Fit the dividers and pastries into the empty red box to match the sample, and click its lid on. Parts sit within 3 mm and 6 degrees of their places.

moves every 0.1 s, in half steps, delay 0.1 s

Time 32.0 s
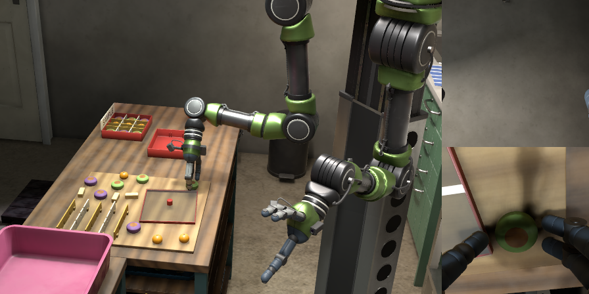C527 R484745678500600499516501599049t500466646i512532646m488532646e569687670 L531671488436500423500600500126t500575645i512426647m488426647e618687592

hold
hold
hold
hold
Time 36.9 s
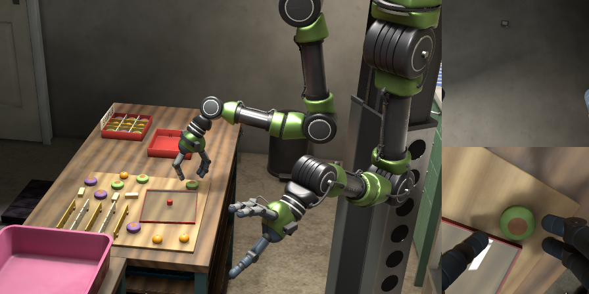C527 R484739678499600500588501547049t500466646i512532646m488532646e584686668 L516671490427500432500600500126t500575645i512426647m488426647e615687582

hold
hold
R502504502
R502508500
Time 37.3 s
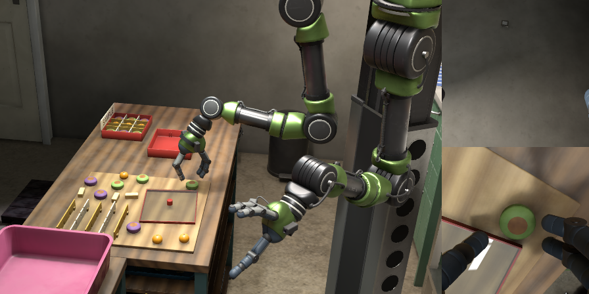C527 R484739678499600500588501547049t500466646i512532646m488532646e584686668 L516671490426500432500600500126t500575645i512426647m488426647e615687582

R502512502
R502514502
R502514502
R502514500
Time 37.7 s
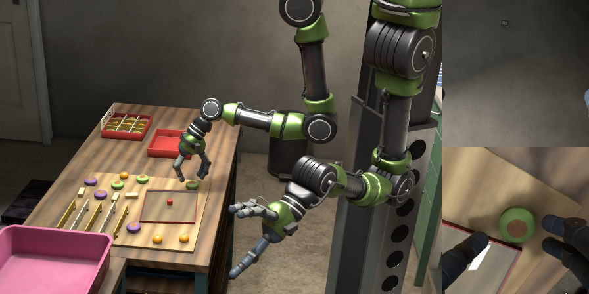C527 R484741678500600500588501547049t500466646i512532646m488532646e584686668 L516671490426500432500600500126t500575645i512426647m488426647e615687582

R502514500
R502514500
R502514500
R502512500
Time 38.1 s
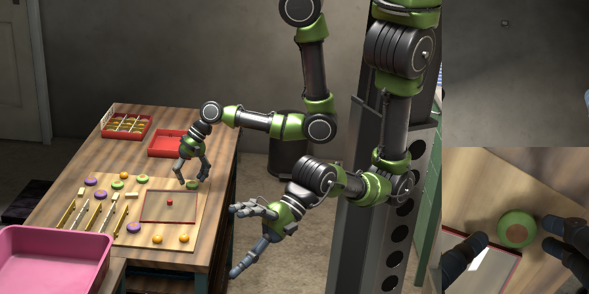C527 R484744678500600500588501547049t500466646i512532646m488532646e584686668 L516671490426500432500600500126t500575645i512426647m488426647e615687582

R502514500
R502514500
R502512500
hold
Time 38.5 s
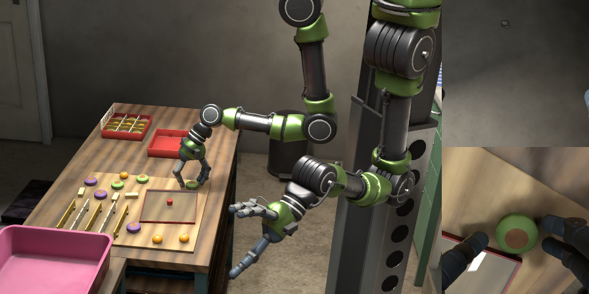C527 R484746678500600500588501547049t500466646i512532646m488532646e584686668 L516671490426500432500600500126t500575645i512426647m488426647e615687582

hold
hold
Rt500503500i500498500m500498500
Rt500505500i500495500m500495500
Rt500505500
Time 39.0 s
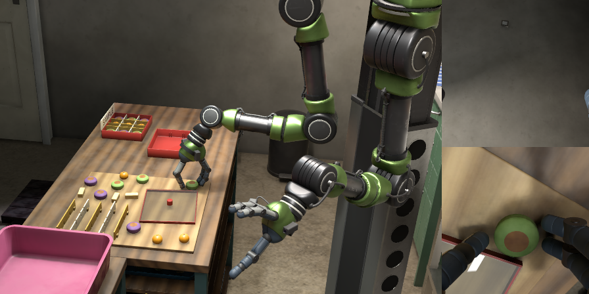C527 R484747678499600500588501547047t500467646i512531646m488531646e584686668 L516671490426500432500600500126t500575645i512426647m488426647e615687582

Rt500506500i500495500m500495500
Rt500506500i500495500m500495500
Rt500506499
Rt500501499i500500501m500499500
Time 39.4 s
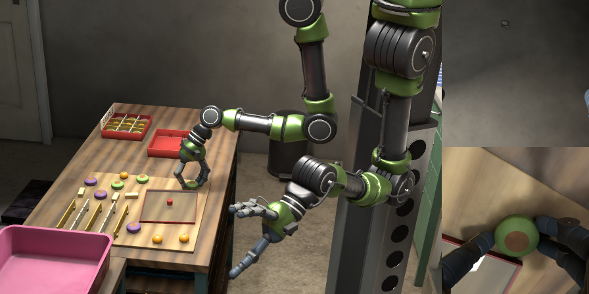C527 R484747678499600500588501547036t500473646i512526647m488526647e584686668 L516671490426500432500600500126t500575645i512426647m488426647e615687582

Rt500504498i500498499m500498499
R502498502t500504499
R500482502i500497499m500497499
R499458504
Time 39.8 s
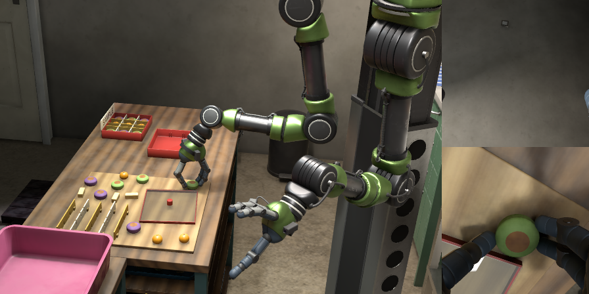C527 R484747678500600500588501547035t500474645i512526646m488526646e584686668 L516671490426500432500600500126t500575645i512426647m488426647e615687582

R489436520500498500500
R479426545500496500500
R465434574500494500500
R457450597500492500500
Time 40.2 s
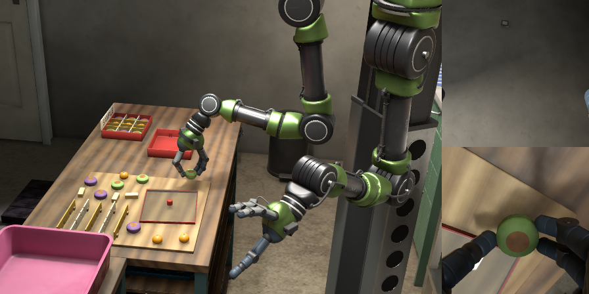C527 R483738681499600500588501548034t500475645i512526646m488526646e582686668 L516671490426499432499600500126t500575645i512426647m488426647e615687582

R452470612500490498500
R452484618500490498500
R452492620500490498500
R451496622502490500500
